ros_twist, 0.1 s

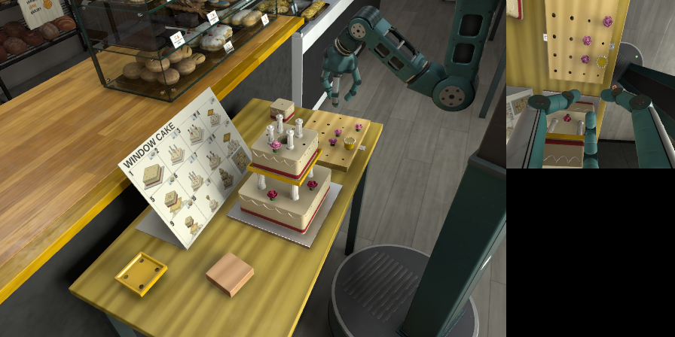R 338 58 216, -3 -2 -100, -100 2 3, 37, tips 0 -27 152, 23 13 152, -24 14 152. Base. Camera -256 841 782, 61 -46 -65, -65 -76 -7

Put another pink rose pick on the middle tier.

twist: {linear: {x: 0.032, y: -0.178, z: -0.096}, angular: {x: 0.02, y: -0.06, z: -0.55}}
gripper: {position: 0.037}
thumb: {thumb_x: 0.000, thumb_y: 0.000, thumb_z: 0.000}
index: {index_x: 0.000, index_y: 0.000, index_z: 0.000}
middle: {middle_x: 0.000, middle_y: 0.000, middle_z: 0.000}
cmd_vel: {linear: {x: 0.000, y: 0.000}, angular: {z: 0.00}}
